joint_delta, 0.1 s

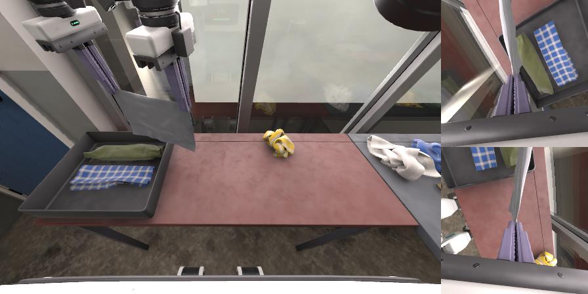R joints 125 -12 -109 55 128 -91 -8, 474 91 1069, 8 -3 -100, 93 -36 9, 2. L joints 120 41 -106 67 108 -97 -86, 562 317 1070, 9 -3 -100, -93 35 -9, 2. Torso joints 314. Base. Head 0 49. Camera 148 0 1280, 66 0 -75, 0 -100 0

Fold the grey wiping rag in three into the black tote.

R500498500498500499501498 L500502500501500501499498 B500500504
